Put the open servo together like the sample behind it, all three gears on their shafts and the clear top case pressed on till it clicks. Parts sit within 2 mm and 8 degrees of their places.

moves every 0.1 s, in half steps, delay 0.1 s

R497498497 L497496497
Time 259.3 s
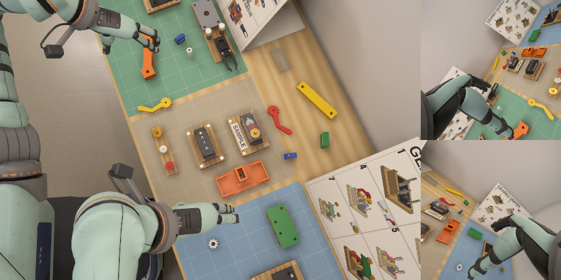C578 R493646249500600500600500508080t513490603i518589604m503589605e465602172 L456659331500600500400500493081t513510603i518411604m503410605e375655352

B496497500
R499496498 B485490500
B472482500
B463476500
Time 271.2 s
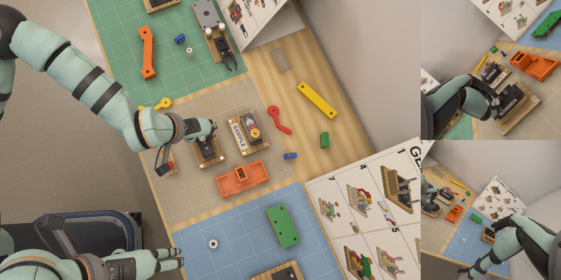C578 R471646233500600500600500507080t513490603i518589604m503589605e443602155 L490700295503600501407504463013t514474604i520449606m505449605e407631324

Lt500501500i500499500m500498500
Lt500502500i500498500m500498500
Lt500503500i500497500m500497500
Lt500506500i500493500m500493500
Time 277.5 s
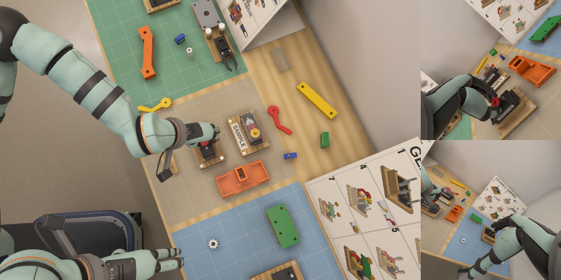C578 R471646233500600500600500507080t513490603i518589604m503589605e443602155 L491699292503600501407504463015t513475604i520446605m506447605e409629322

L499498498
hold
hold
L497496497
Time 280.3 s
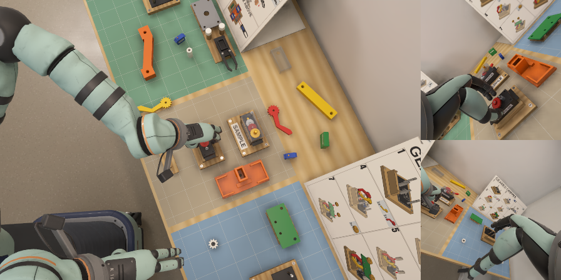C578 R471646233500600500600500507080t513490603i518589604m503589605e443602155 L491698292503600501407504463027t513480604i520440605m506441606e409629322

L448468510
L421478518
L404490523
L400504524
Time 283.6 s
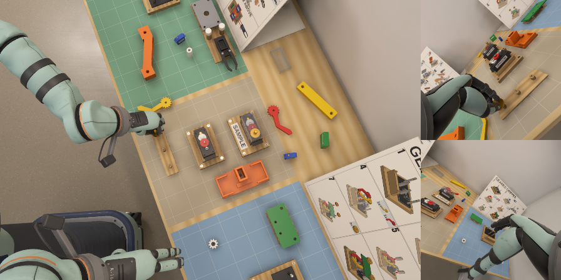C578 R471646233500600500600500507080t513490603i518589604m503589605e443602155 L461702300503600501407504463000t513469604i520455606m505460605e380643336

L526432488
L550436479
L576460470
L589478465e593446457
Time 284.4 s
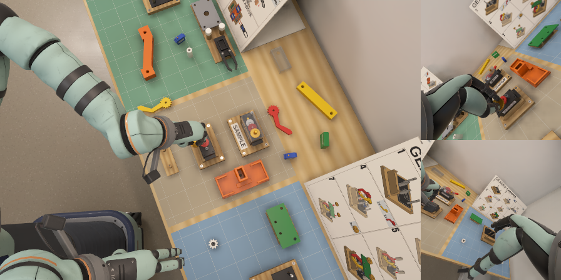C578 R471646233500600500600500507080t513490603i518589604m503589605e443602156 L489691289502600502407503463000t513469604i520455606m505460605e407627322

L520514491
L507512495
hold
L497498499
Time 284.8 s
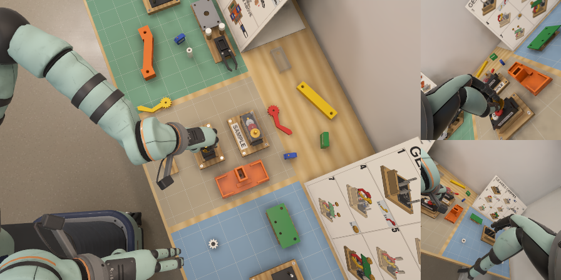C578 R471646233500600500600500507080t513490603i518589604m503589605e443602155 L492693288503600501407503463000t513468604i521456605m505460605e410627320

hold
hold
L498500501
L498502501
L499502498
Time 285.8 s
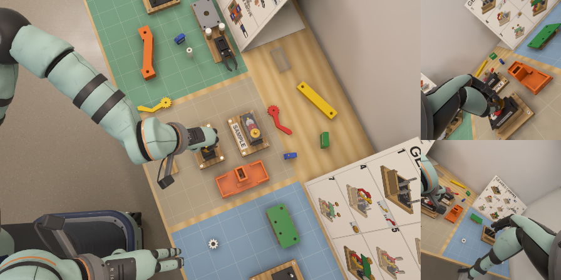C578 R471646233500600500600500507080t513490603i518589604m503589605e443602155 L492695289503600501407504463000t513468604i521456605m505460605e411628320

L499502498
L499502496
L497502497
hold
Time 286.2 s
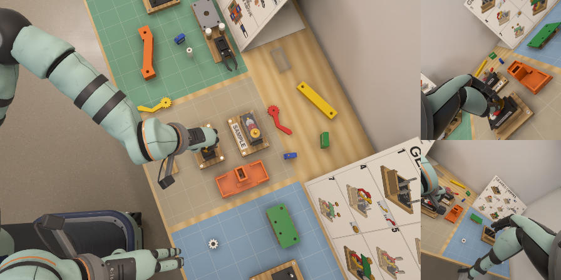C578 R471646233500600500600500507080t513490603i518589604m503589605e443602155 L493696289503600501407504463000t513468604i521456605m505460605e411628320

hold
hold
Lt501498500i499502500
L499494498t500501500i500501500m500501500
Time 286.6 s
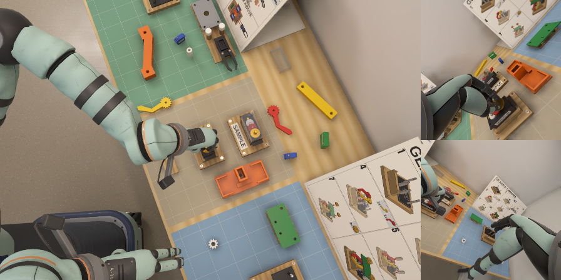C578 R471646233500600500600500507080t513490603i518589604m503589605e443602155 L492696289503600501407504463000t513468604i521456605m505460605e411628320

Li500499500m500499500
L497492499t500502500i500498500m500498500
L497486499t500502500i500497500m500496500
L497480497t500503500i500497500m500496500
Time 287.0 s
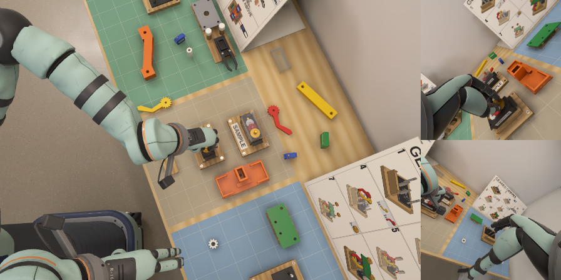C578 R471646233500600500600500507080t513490603i518589604m503589605e443602155 L493695289503600501407504463001t513470605i521453606m505459605e411628320

L497466499t500508500i500491500m500486500
L501452504t500513500i500488500m500486500
L504456518t500517500i499487500m500483500
L508468529t500519500i499483500m500480501
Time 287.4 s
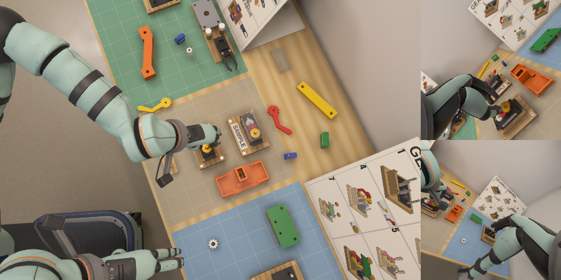C578 R471646233500600500600500507080t513490603i518589604m503589605e443602155 L493688290503600501407504463022t513479605i521444606m505446605e408626321

L508482529t500519500i499481500m500480501
L507492519t500516500i500480499m500479500
L503496508t500514499i500487499m500484499
L498496501t500508499i500491499
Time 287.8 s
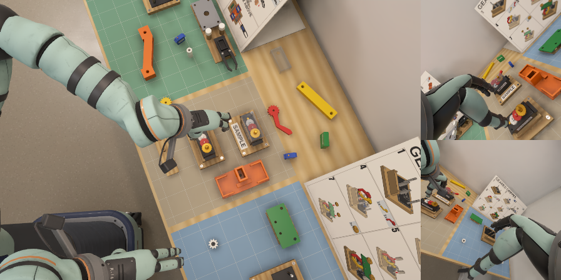C578 R471646233500600500600500507080t513490603i518589604m503589605e443602155 L495685295503600501407503463067t512501605i520422606m505422606e407627322

Li500495500
Lt500501500
B501500500
B508503500
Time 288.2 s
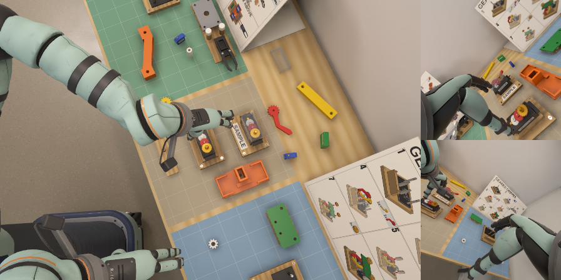C578 R471646233500600500600500507080t513490603i518589604m503589605e443602155 L495685296503600501407504463079t512507604i520415605m505415605e407627322

B521509500
B534515501
B543520501
B547522501
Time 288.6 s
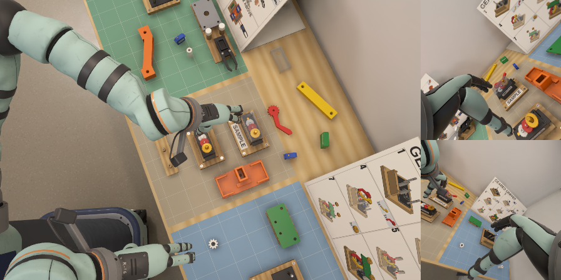C578 R481645238500600500600500508080t513490603i518589604m503589605e457602163 L505685301504600502407504463079t512507604i520415605m505415605e421627329

B546521501
B539517500
B529512500
B515506500
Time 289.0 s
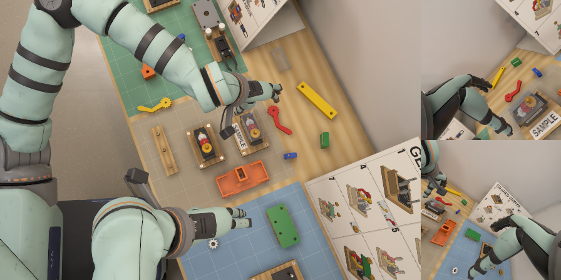C578 R501646249499600500600501508080t513490603i518589604m503589605e473601171 L524686312503600501407503462079t512507604i520415605m505415605e436627338

hold
hold
hold
hold
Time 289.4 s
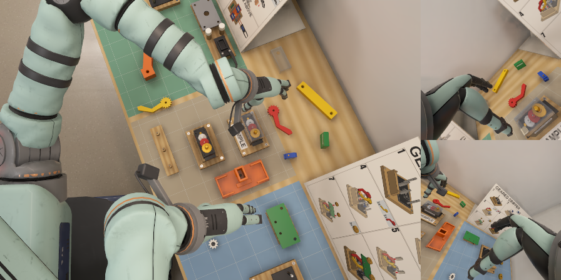C578 R501645249500600500600500508080t513490603i518589604m503589605e474601172 L525684312504600502407504463079t512507604i520415605m505415605e437627339

hold
hold
hold
hold
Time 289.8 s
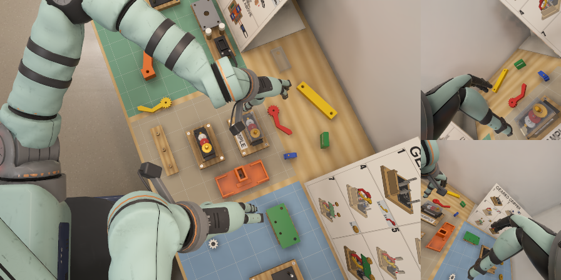C578 R502646250500600500600500508080t513490603i518589604m503589605e474602172 L526686313503600501407503463079t512507604i520415605m505415605e438627339

hold
hold
L498498501 B500500499
L494496502500498500500 B500501497
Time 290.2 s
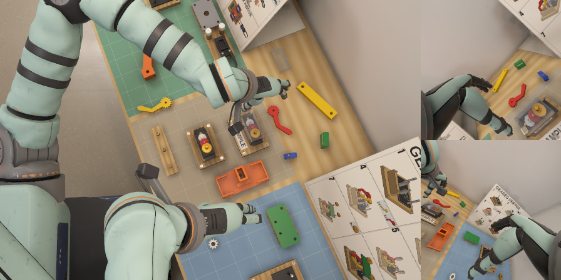C578 R502646249500600500600500508080t513490603i518589604m503589605e474602172 L526685313503600501407504463079t512507604i520415605m505415605e438627339

L491496503 B500503495
L488496507500496500500 B500504492
L484496510500496500500 B499504489
L483496511500496500500 B499505487
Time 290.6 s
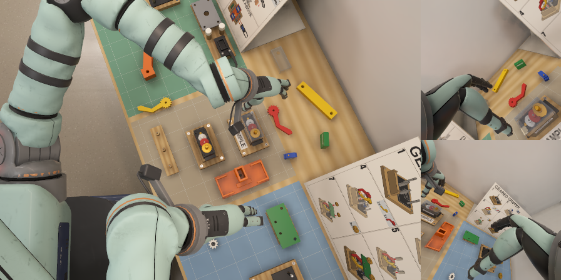C578 R502646249500600500600500506080t513490603i518589604m503589605e473602172 L526685313503600501407504462079t512507604i520415605m505415605e438627340

L481496513500494500500 B499506486
L478498516500492500500 B499507484
L476496517500492500500 B499508482
L475496520500492500500 B499508480
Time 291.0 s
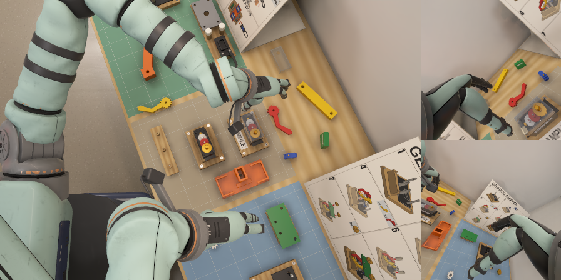C578 R503646246500600500600500501080t513490603i518589604m503589605e469602171 L525685313504600501408504462079t512507604i520415605m505415605e439629344

L473496520500492500500 B499508479
L473496519503492501500 B499509478
L473496520503490501500 B498510478
L472498523500490500500 B498510477
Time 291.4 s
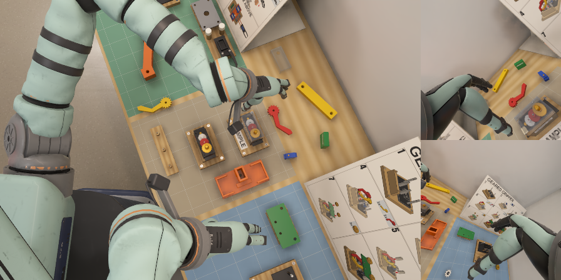C578 R504646242500600500600500494080t513490603i518589604m503589605e465602169 L525685312504600502407504463079t512507604i520415605m505415605e442631348

L470496524500490500500 B499509477
L472496521500492500500 B499509478
L475496518501492502500 B499509479
L475496518501492502500 B499509479
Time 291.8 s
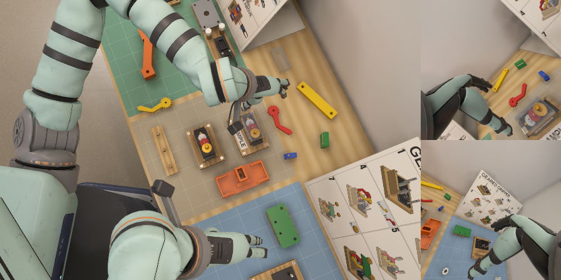C578 R504646238500600500599500487080t513490603i518589604m503589605e461602168 L525685313504600501407504462079t512507604i520415605m505415605e445635353

L475496518500492500500 B499508480
L476496517500492500500 B499507482
L480496514500492500500 B499507484
L481496513500494500500 B499506486
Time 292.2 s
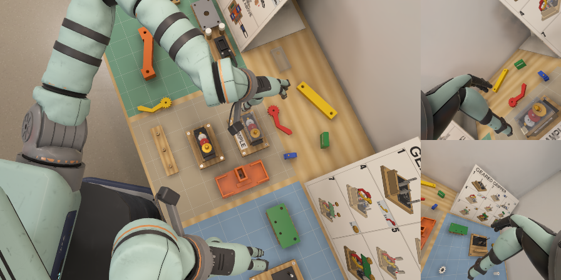C578 R504646235500600500598500482080t513490603i518589604m503589605e457602167 L525685312504600501408504462079t512507604i520415605m505415605e448639356

L483496513501496502500 B499505488
L486496509503496501500 B499504490
L489496506 B499503492
L492496503500498500500 B500502495
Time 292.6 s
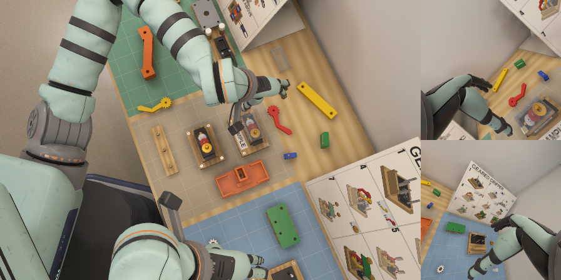C578 R504646233500600500598500478080t513490603i518589604m503589605e455602167 L525685313503600502407504462079t512507604i520415605m505415605e450641357

B500501497
L497496499
hold
hold
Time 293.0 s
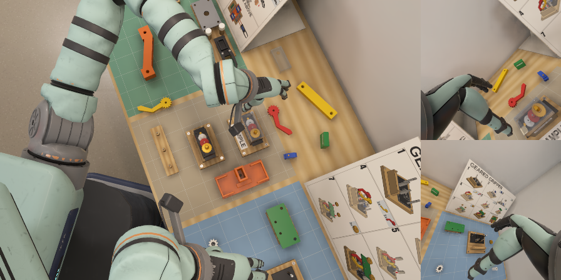C578 R504646232500600500597500477080t513490603i518589604m503589605e454602167 L525685312503600502407503462079t512507604i520415605m505415605e450641358

hold
L498496501500498500500
L502496512500488500500
L506498523500476500500
L514500538500462500500
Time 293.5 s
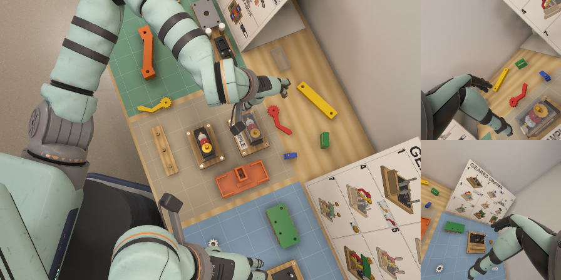C578 R504646232500600500597500477080t513490603i518589604m503589605e455602167 L526685314503600501410503456079t512507604i520415605m505415605e451641357

L518500549500448500500
L517500551500442500500
L517500553502440499500
L517502553502440499500
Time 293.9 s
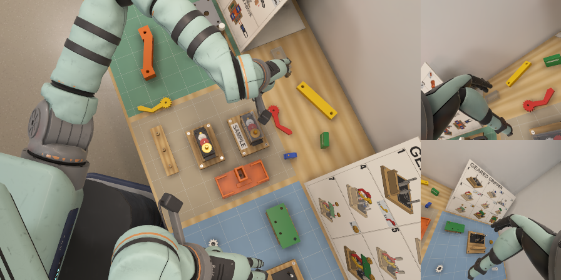C578 R504646232500600500597500477080t513490603i518589604m503589605e455602167 L530686325502600501434502425079t512507604i520415605m505415605e456636353

L519504553502440499500
L519508553502440499500
L517510551500440500500
L516516549500442500500e546488457
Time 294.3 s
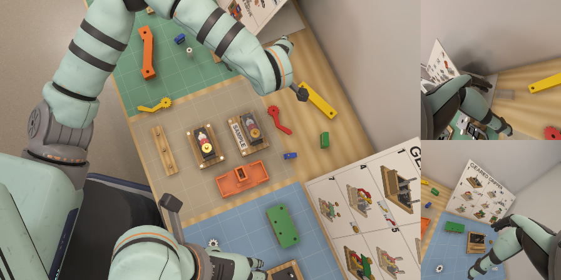C578 R504646232500600500597500477080t513490603i518589604m503589605e454602167 L535688338500600502475502403079t512507604i520415605m505415605e463631346

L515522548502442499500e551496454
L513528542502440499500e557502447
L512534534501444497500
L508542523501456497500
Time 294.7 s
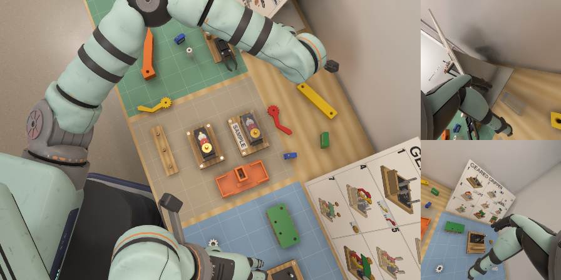C578 R504646232500600500597500477080t513490603i518589604m503589605e454602167 L539695348499600502520502402079t512507604i520415605m505415605e474631335

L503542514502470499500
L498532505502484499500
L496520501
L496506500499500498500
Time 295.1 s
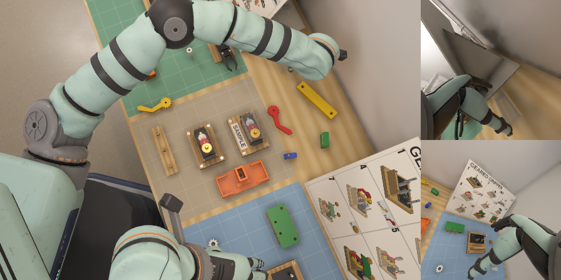C578 R505646232500600500597500477080t513490603i518589604m503589605e454602167 L540704351499600502539502408079t512507604i520415605m505415605e479635330

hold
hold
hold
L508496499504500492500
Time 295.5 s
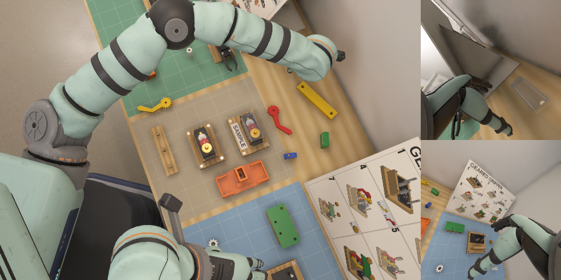C578 R504646232500600500597500477080t513490603i518589604m503589605e454602167 L540705351499600502539502408079t512507604i520415605m505415605e479635331

L518496502507502485500
L524496502511504477500
L529496502512504470500
L534498505512504470500
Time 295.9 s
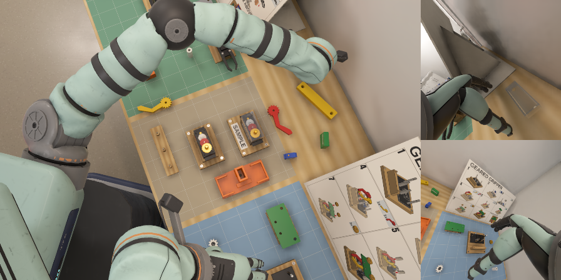C578 R504646232500600500597500477080t513490603i518589604m503589605e454602167 L546705351513599507538502407079t512507604i520415605m505415605e479634331

L534504505511502472500
L529516504506502483500
L522524502
L511522500
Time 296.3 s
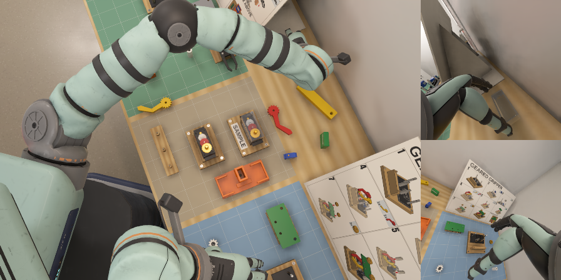C578 R504646232500600500597500477080t513490603i518589604m503589605e454602167 L554708353528595513537502407079t512507604i520415605m505415605e482637328

L501514497
L495504498
Le503510501
hold
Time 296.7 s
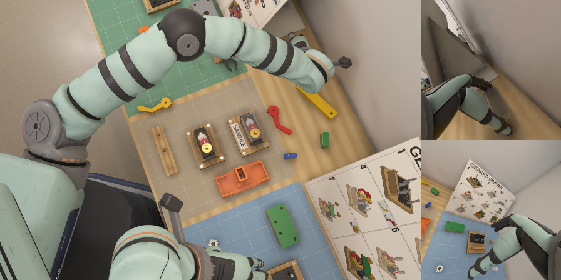C578 R504646232500600500597500477080t513490603i518589604m503589605e454602167 L555711353529595513536502407079t512507604i520415605m505415605e483639328

hold
Lt500497500i500503500m500503500
L497496499t500491500i500508500m500509500
Lt500491501m500504501
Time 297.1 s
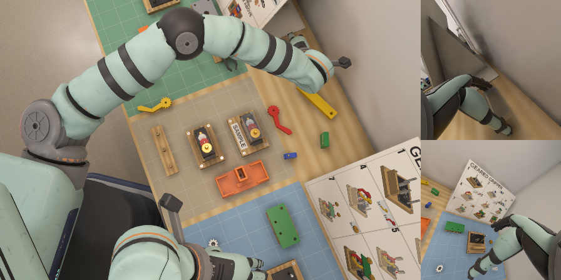C578 R505646232500600500597500477080t513490603i518589604m503589605e454602167 L555712353529595513536502407076t513505605i520417606m505416605e483639328

Lt500495500i500501500m500503500
Lt500499500i500501500m500502500
Lt500502500i499500500m500505500
L497494499i500499500m500505500
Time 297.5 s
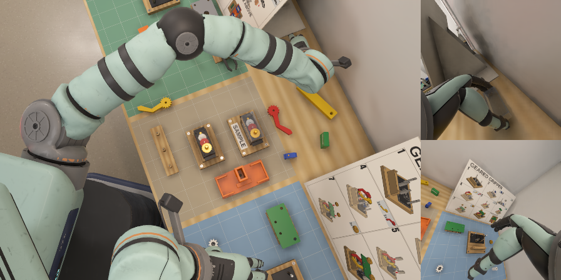C578 R504646232500600500597500477080t513490603i518589604m503589605e454602167 L555712353529595513536502407065t513499605i520421606m505421605e483639328

L497482499t500499500i500499500m501500500
L497464499t500492500i500502500m501500500
L495442498t501488501i500505501m500502500
L491426493502502499500t500488500i500506500m500505499
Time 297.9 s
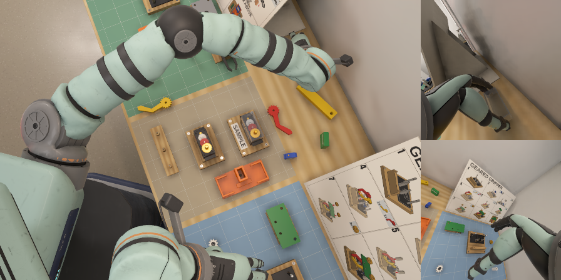C578 R505646232500600500597500477080t513490603i518589604m503589605e454602167 L555707353529595513536502407064t513498605i520422606m506422605e481636329

L481420483502516499500t500491500
L469424475500534500500t500491500m500507500
L462446471498548501500e432492570
L460470468501558502500t501490500m499506500e431518574
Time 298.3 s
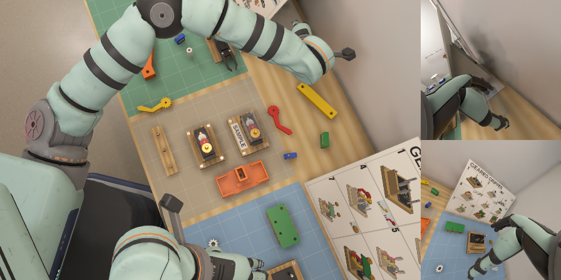C578 R504646232500600500597500477080t513490603i518589604m503589605e454602167 L551691349531595508519502402062t513497605i520423605m506423605e468630341

L462486465500560500500
L462496465500560500500
L461498463500562500500
L459496464498562501500
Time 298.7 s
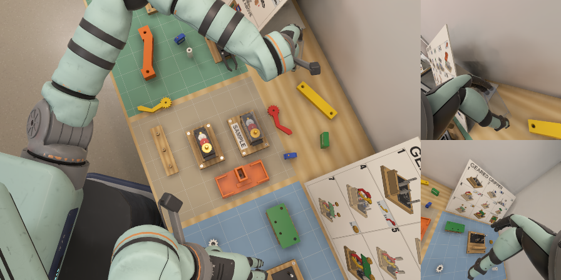C578 R504646232500600500597500477080t513490603i518589604m503589605e455602167 L542688341531595494473503404062t513497605i520423605m505423605e453639355

L460496466499560503500
L460498466499560503500
L462498465498562501500
L463498464499562498500
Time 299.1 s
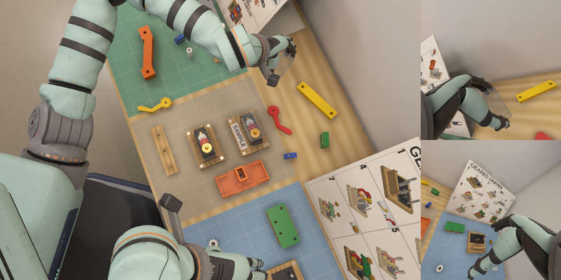C578 R504646232500600500597500477080t513490603i518589604m503589605e455602167 L535688334525595482437502422062t513497605i520423605m505423605e443649362

L462498465500562500500
L461496463498562501500
L461496463498562501500
L463496464498562501500
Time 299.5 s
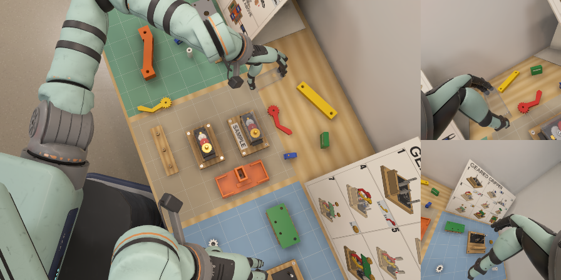C578 R504646232500600500597500477080t513490603i518589604m503589605e455602167 L525688325513595471406502465062t513497605i520423605m505423605e432663365

L463496464498562501500
L463498463500562500500
L463496463500562500500
L463496463499562503500t499490501m500505500
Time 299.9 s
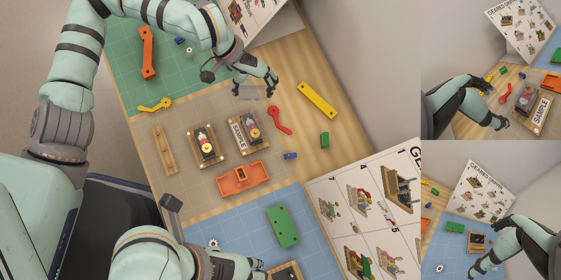C578 R504646232500600500597500477080t513490603i518589604m503589605e455602167 L517689317499595469401502511062t513497605i520423605m505423605e431668365

L463496463499562503500
L463496463498560501500
L463496463498560501500
L460496461498562501500
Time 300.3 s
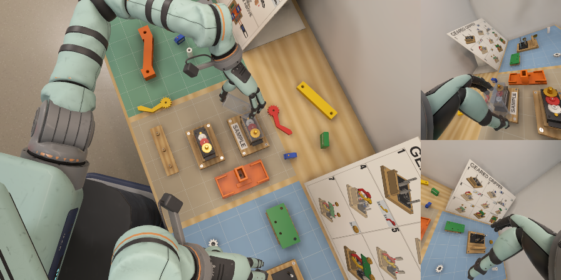C578 R504646232500600500597500477080t513490603i518589604m503589605e455602167 L509688309485595473416502555062t512497605i520423605m505423605e434669365

L460496459498562501500
L459496458499560503500
L452496451501550502500
L445500450500538500500
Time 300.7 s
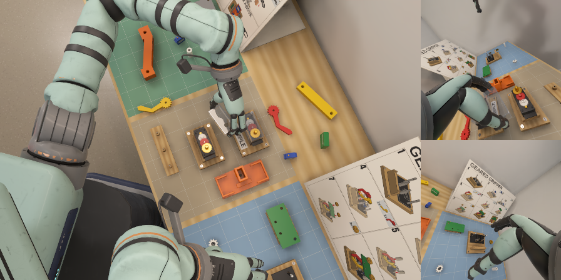C578 R504646232500600500597500477080t513490603i518589604m503589605e455602167 L500688300474595483449502586062t512497605i520423605m505423605e440666364

L455512459498522501500
L468524471
L482526485
L494520496
